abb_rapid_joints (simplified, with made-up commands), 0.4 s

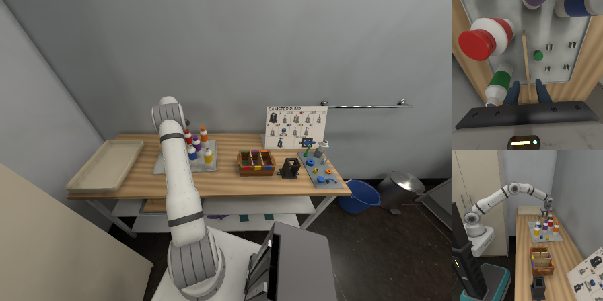R joints 55 55 61 16 62 96, 514 -548 143, 23 10 -97, -38 93 1, 33. Torso joints 534. Base. Head -72 43. Camera -51 71 751, 22 -70 -68, -95 -31 0
MoveAbsJ [54.9,54.5,61.2,16.4,62.2,95.5], v10, fine, tool0;
g_MoveTo 33.5;
Set_torso [533.8];
Set_base [0.0,0.0,0.0];
Set_head [-72.1,43.0];

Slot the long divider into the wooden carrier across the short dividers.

MoveAbsJ [54.2,59.6,62.2,17.5,56.0,94.2], v200, fine, tool0;
